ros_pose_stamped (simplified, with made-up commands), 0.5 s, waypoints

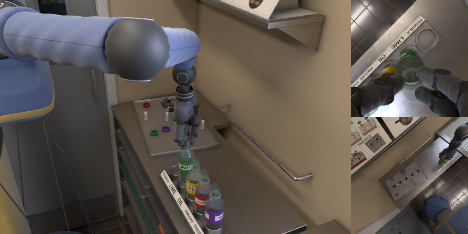R 584 -388 229, 4 1 -100, 71 71 3, 14, tips 0 -18 175, 15 18 177, -15 19 177. Base. Camera 197 -1327 919, 30 81 -50, 94 -35 0
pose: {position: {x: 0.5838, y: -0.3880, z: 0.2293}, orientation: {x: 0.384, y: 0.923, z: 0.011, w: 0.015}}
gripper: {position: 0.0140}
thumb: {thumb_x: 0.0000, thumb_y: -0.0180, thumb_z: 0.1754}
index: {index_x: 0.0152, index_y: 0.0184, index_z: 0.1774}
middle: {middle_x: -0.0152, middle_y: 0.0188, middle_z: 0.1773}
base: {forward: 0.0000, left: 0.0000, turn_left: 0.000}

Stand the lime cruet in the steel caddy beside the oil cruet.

pose: {position: {x: 0.5824, y: -0.3879, z: 0.2222}, orientation: {x: 0.384, y: 0.923, z: 0.017, w: 0.007}}
gripper: {position: 0.0006}
thumb: {thumb_x: 0.0000, thumb_y: 0.0040, thumb_z: 0.1646}
index: {index_x: 0.0152, index_y: 0.0001, index_z: 0.1698}
middle: {middle_x: -0.0152, middle_y: 0.0010, middle_z: 0.1700}
